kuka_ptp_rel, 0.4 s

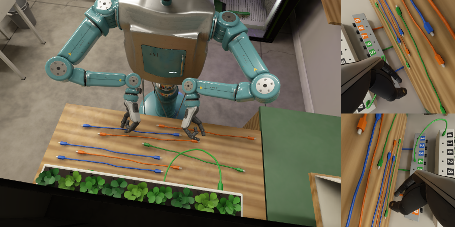R joints 82 32 -113 131 4 -95 51, 445 -132 101, 52 -50 -69, 72 69 3, 8, tips 15 31 124, 15 63 126, 6 44 74. L joints 96 35 -122 136 14 -102 43, 446 210 142, 49 72 -50, -74 64 19, 7, tips 15 -31 124, 15 -63 126, 6 -43 75. Torso joints 304. Base. Camera 764 95 975, -44 -3 -90, -14 99 3

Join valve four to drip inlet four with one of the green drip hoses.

R: PTP_REL {A1 -2.58, A2 5.48, A3 2.04, A4 -2.89, A5 2.51, A6 -4.25, A7 6.29}
L: PTP_REL {A1 -12.31, A2 -10.42, A3 3.21, A4 -15.75, A5 -1.83, A6 -8.87, A7 12.83}
L: GRIP(7.5)
